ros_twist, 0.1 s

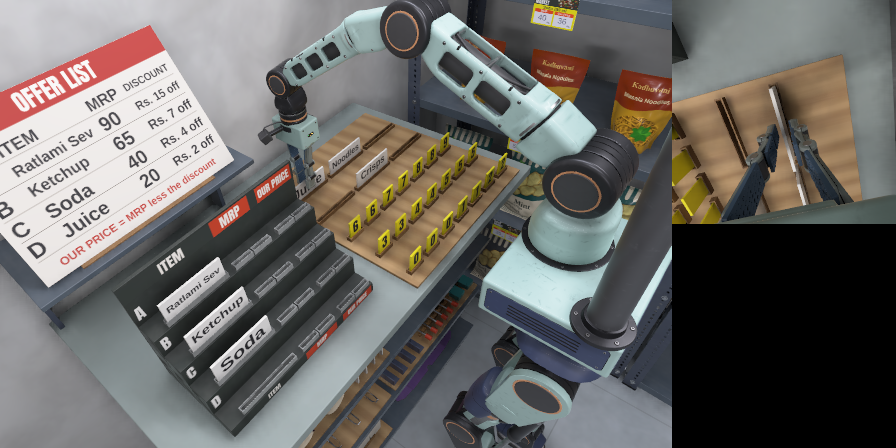R 657 40 67, -1 0 -100, 100 2 -1, 20. Base. Camera -94 656 847, 52 -48 -70, -75 -66 -10

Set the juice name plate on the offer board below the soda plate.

twist: {linear: {x: 0.006, y: 0.004, z: -0.011}, angular: {x: 0.00, y: 0.00, z: 0.00}}
gripper: {position: 0.000}
cmd_vel: {linear: {x: 0.000, y: 0.000}, angular: {z: 0.00}}
